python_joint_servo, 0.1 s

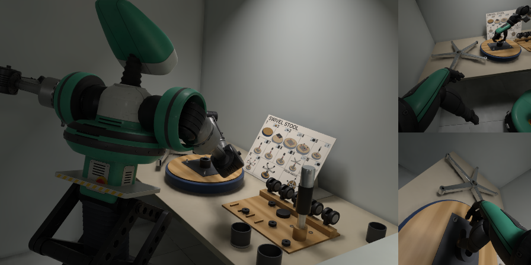R joints 61 13 -46 82 47 -71 -10, 600 41 121, 0 0 -100, 59 81 0, 15, tips 17 26 106, 17 68 107, 7 44 74, -10 40 66, -22 40 59. L joints 79 110 -79 88 147 -68 -45, 372 527 226, -15 -47 -87, -96 29 1, 96, tips 15 12 123, 21 -106 124, 4 -106 125, -12 -107 122, -28 -104 102. Torso joints 142. Base. Camera -969 -820 761, 85 45 -29, 48 -87 5
right.servo_j([1.063, 0.219, -0.794, 1.439, 0.822, -1.236, -0.177])
right.gripper.move(0.015)
right.move_thumb(0.017, 0.026, 0.106)
right.move_index(0.017, 0.068, 0.107)
right.move_middle(0.007, 0.044, 0.074)
right.move_ring(-0.010, 0.040, 0.066)
right.move_little(-0.022, 0.040, 0.059)
left.servo_j([1.374, 1.927, -1.382, 1.530, 2.565, -1.195, -0.791])
left.gripper.move(0.096)
left.move_thumb(0.015, 0.012, 0.123)
left.move_index(0.021, -0.106, 0.124)
left.move_middle(0.004, -0.106, 0.125)
left.move_ring(-0.012, -0.107, 0.122)
left.move_little(-0.028, -0.104, 0.102)
torso.move(0.142)
base.move(0.000, 0.000, 0.000)

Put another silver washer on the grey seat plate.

right.servo_j([1.064, 0.216, -0.796, 1.435, 0.819, -1.234, -0.176])
right.move_middle(0.006, 0.044, 0.075)
right.move_ring(-0.010, 0.040, 0.067)
right.move_little(-0.021, 0.040, 0.059)
left.servo_j([1.374, 1.923, -1.385, 1.522, 2.567, -1.196, -0.795])
base.move(-0.020, -0.036, -0.009)
